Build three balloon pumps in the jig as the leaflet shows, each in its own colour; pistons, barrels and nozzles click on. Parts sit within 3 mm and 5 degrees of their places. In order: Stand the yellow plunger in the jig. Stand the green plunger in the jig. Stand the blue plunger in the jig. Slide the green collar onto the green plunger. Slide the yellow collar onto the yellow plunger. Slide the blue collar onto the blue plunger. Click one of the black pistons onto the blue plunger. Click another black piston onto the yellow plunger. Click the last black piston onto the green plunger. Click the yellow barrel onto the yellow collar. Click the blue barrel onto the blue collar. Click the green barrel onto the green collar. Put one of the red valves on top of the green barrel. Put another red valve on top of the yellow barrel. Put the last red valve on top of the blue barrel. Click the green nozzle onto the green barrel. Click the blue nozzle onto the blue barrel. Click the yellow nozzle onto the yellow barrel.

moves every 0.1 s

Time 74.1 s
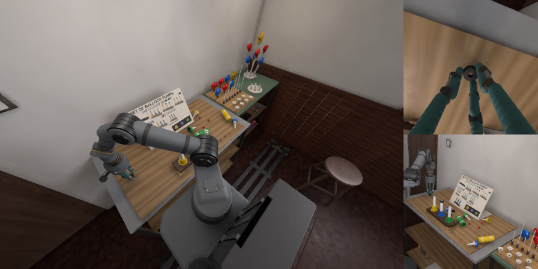C551 R389699332500600500403500474032e432587328

R523465508
R532467512
R540473513499500499500
R542475514
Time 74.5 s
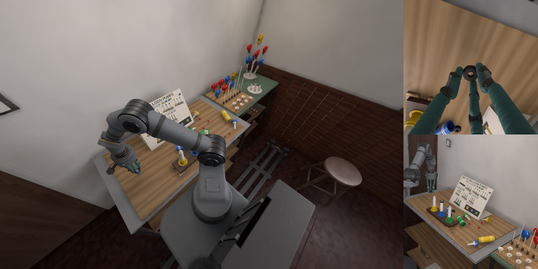C551 R403687337499600500403499474032e446575330

R544476515498500498500
R544477516
R544478515
R544478515
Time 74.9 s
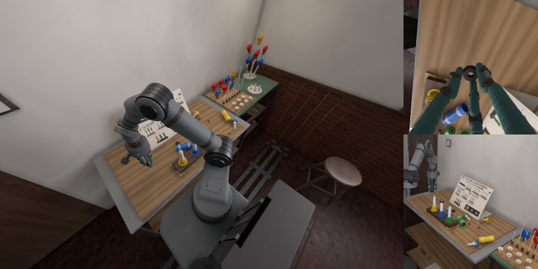C551 R422677343500600498403499474032e462564333

R545478515e541481502
R545478515
R545479515
R545479515500500499500
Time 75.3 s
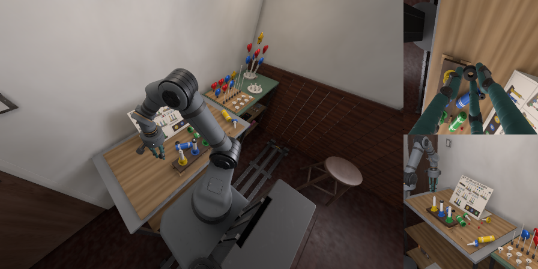C551 R442666350500600498403499474032e481554334

R545481515
R545483515
R543485514500500500500
R536490512501501500500
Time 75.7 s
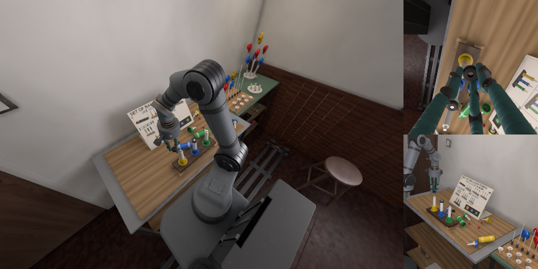C551 R461659356499600499403499474032e499547333

R526495508
R513498504
hold
R500500501
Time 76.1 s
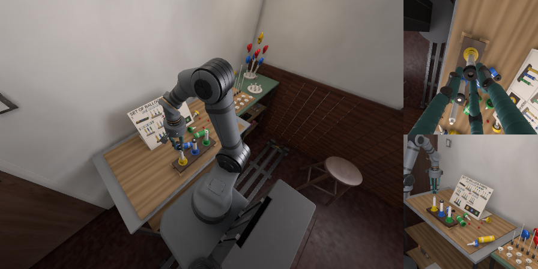C551 R466658358500600500403500475032e504546332

hold
R500502500
R500510500
R500517500
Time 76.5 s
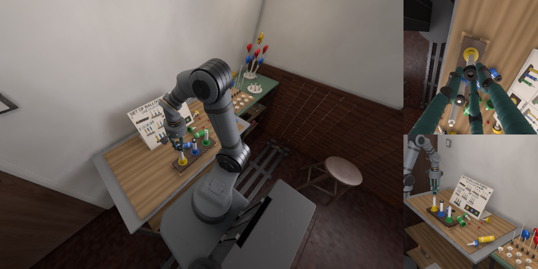C551 R466661358500600499403500475032e503547333

R500517500
R500514500500500500500
R500512500
R500512500
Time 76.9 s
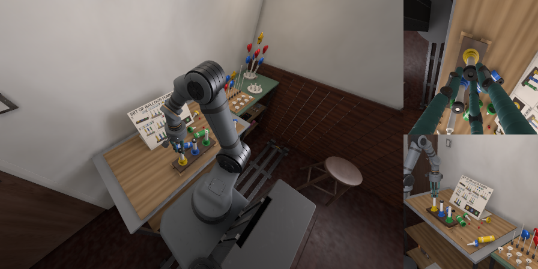C551 R466667358500600499403500475032e499549335

R500512500
R501514500
R501515500
hold
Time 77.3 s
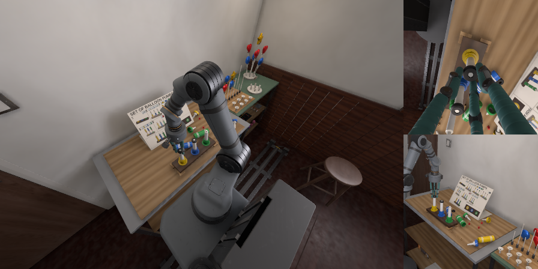C551 R465668359499600500403499475033e498550336

R499501502500500500500
hold
hold
hold
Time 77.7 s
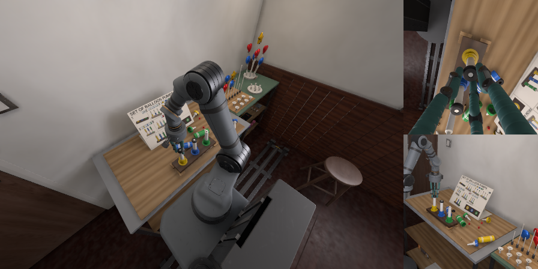C551 R466667358499600500403499475032e498549336

hold
R500498501500500500500
R501496500
hold
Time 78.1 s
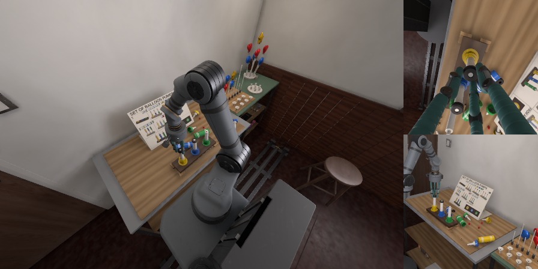C551 R466667358499600499403499475032e499549335

hold
hold
hold
R500502501
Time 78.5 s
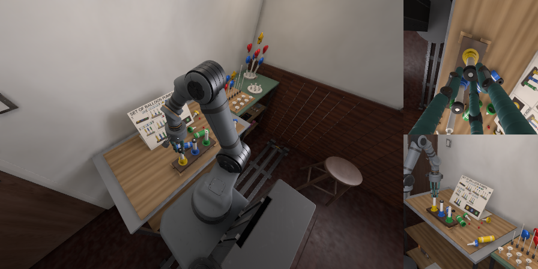C551 R466667358499600500403499475032e500549335

R500504500500500500513
hold
hold
hold
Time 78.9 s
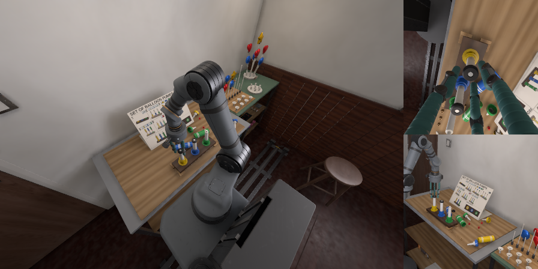C551 R466668358499600500403499475045e499549335

R500498501500500500504
R500489502
R500480505500498500500
R499482515500493499500
